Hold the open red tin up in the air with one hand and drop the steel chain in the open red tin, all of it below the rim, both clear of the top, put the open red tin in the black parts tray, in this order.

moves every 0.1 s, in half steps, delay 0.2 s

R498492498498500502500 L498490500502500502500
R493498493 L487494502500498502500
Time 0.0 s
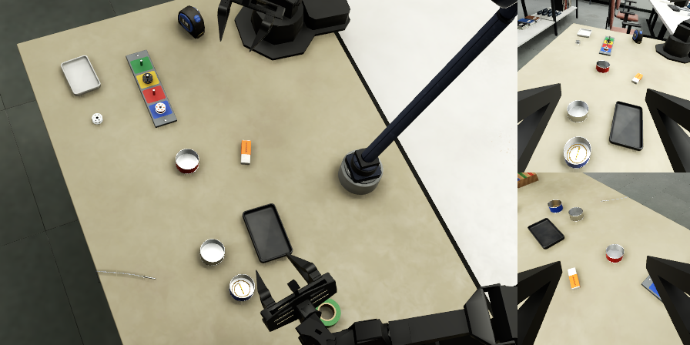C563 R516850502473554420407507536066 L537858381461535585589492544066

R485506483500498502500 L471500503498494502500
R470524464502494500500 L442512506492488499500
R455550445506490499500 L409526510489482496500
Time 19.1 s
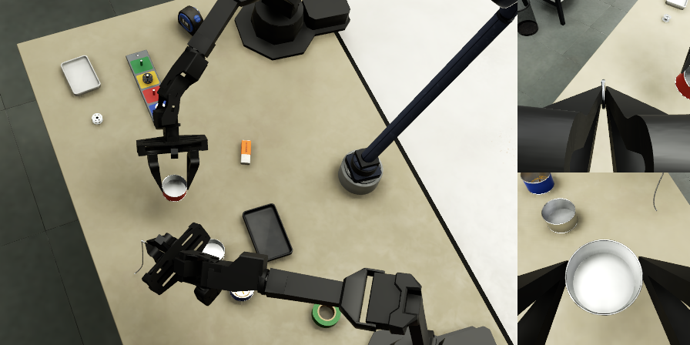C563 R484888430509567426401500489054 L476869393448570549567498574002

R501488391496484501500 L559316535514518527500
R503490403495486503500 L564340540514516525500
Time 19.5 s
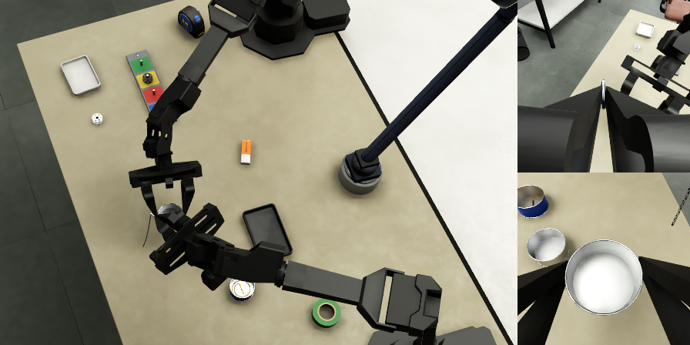C563 R484888413515567427402500480054 L481847397447562558574499568002

R506486467498494502500 L539424521
hold
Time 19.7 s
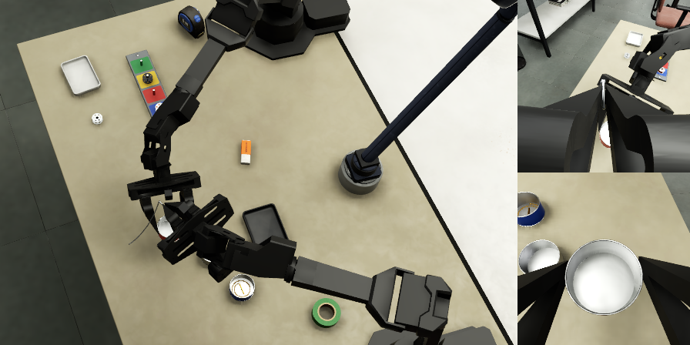C563 R484888407517566427403500477054 L485841400447559561576500565002

hold
hold
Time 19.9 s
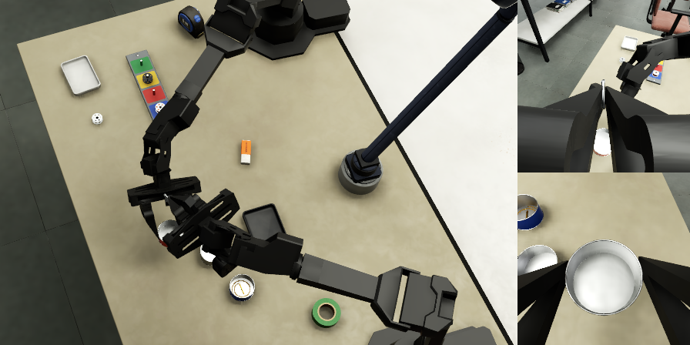C563 R484889405518567428403500476054 L487839402447558563577500564002

hold
hold
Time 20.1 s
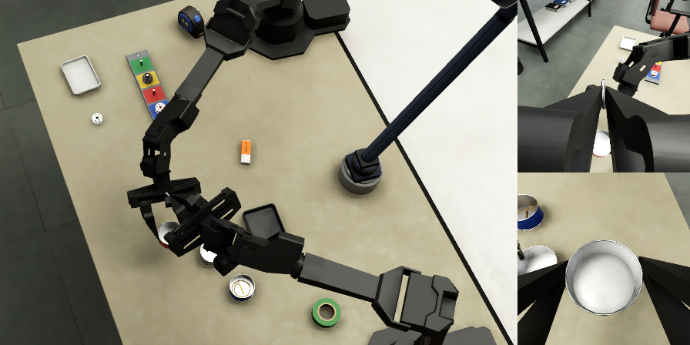C563 R484889405518567428403500475054 L487839402448558563577500564002

L514454499
hold
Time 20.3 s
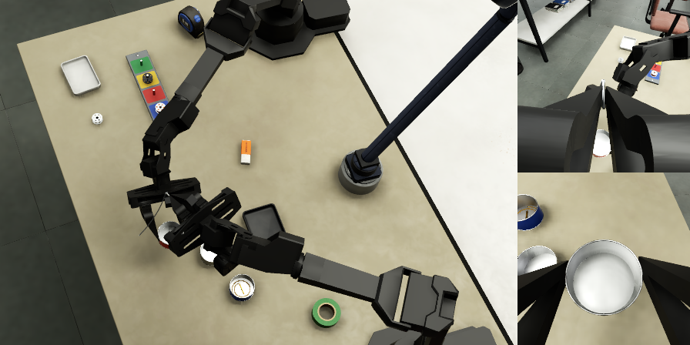C563 R484889405518567428403500475054 L487839402448558563577500564002

hold
hold
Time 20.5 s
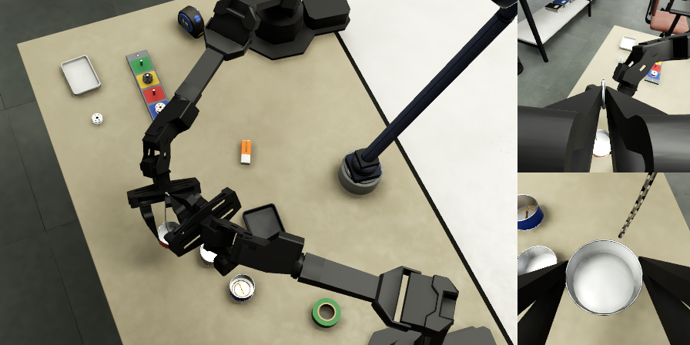C563 R484889405518567428403500475054 L487839402448558563577500564002

hold
hold
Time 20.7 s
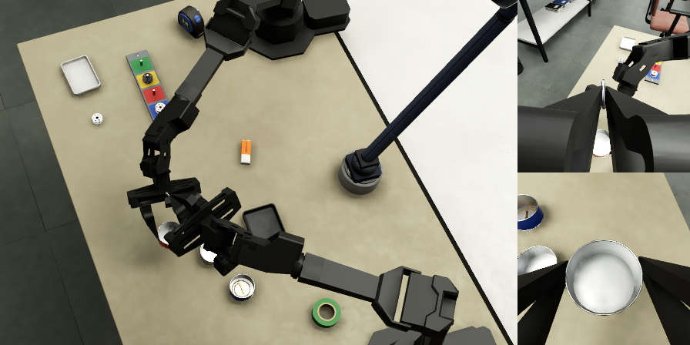C563 R484889405518567428403500475054 L487839402448558563577500564002

hold
hold
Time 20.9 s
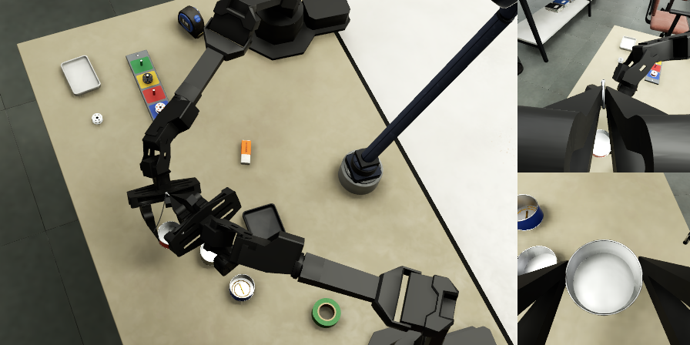C563 R484889405518567428403500475054 L487839402448558563577500564002

hold
hold
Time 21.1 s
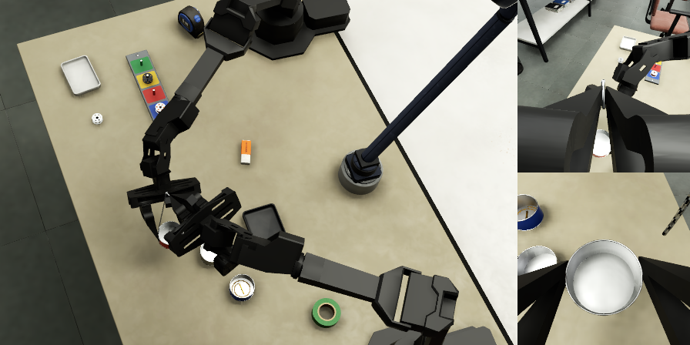C563 R484889405518567428403500475054 L487839402448558563577500564002

hold
hold
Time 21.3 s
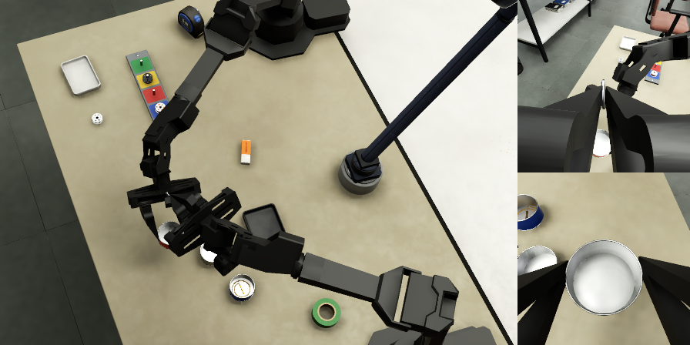C563 R484889405518567428403500475054 L487839402448558563577500564002

hold
hold
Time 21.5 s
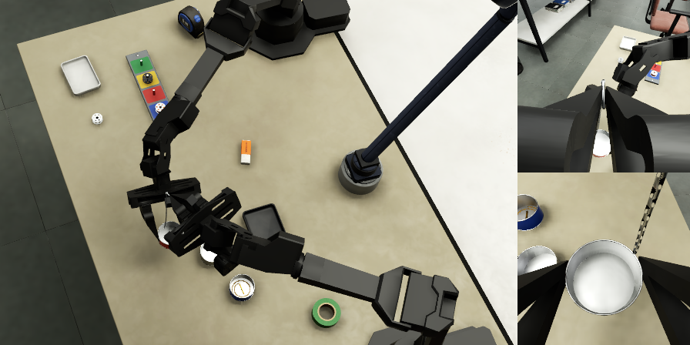C563 R484889405518567428403500475054 L487839402448558563577500564002

hold
hold
